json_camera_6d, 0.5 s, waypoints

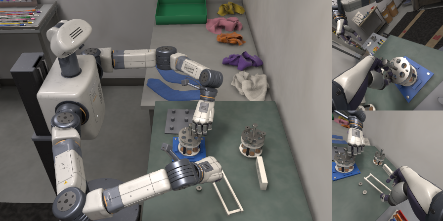R 129 214 1108, 5 53 85, 83 -49 25, 23, tips 15 20 124, 15 73 125, 7 44 74, -10 40 66, -22 39 59. L 133 86 1368, 4 76 64, 34 -62 71, 0, tips 8 -38 124, 24 -54 124, 7 -44 72, -10 -41 64, -21 -40 57. Camera 1069, -4 -76 -65
{"right": {"position": [0.129, 0.214, 1.108], "rotation": [-0.551, -0.693, 0.464, 0.833, -0.493, 0.253], "gripper": 0.023, "thumb": [0.015, 0.020, 0.124], "index": [0.015, 0.073, 0.125], "middle": [0.007, 0.044, 0.074], "ring": [-0.010, 0.040, 0.066], "little": [-0.022, 0.039, 0.059]}, "left": {"position": [0.133, 0.086, 1.368], "rotation": [-0.938, -0.193, 0.287, 0.343, -0.616, 0.709], "gripper": 0.000, "thumb": [0.008, -0.038, 0.124], "index": [0.024, -0.054, 0.124], "middle": [0.007, -0.044, 0.072], "ring": [-0.010, -0.041, 0.064], "little": [-0.021, -0.040, 0.057]}}

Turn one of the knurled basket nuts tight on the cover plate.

{"right": {"position": [0.129, 0.215, 1.108], "rotation": [-0.551, -0.694, 0.464, 0.833, -0.493, 0.252], "gripper": 0.024, "thumb": [0.015, 0.020, 0.124], "index": [0.015, 0.073, 0.126], "middle": [0.007, 0.044, 0.074], "ring": [-0.010, 0.041, 0.066], "little": [-0.022, 0.039, 0.059]}, "left": {"position": [0.134, 0.087, 1.368], "rotation": [-0.939, -0.193, 0.286, 0.343, -0.618, 0.708], "gripper": 0.006, "thumb": [0.003, -0.031, 0.123], "index": [0.026, -0.063, 0.125], "middle": [0.007, -0.044, 0.072], "ring": [-0.010, -0.041, 0.064], "little": [-0.022, -0.040, 0.056]}}
